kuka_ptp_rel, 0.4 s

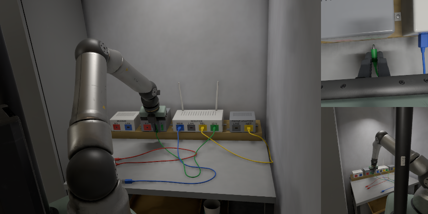R joints -62 50 -29 87 40 32 -26, 529 451 73, 26 22 -94, 64 -77 0, 11. Torso joints 514. Base. Camera -162 -590 621, 54 77 -34, 80 -60 -10

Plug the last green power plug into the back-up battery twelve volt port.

PTP_REL {A1 0.42, A2 1.28, A3 -0.19, A4 -2.49, A5 -0.33, A6 1.21, A7 0.84}
GRIP(0.0)
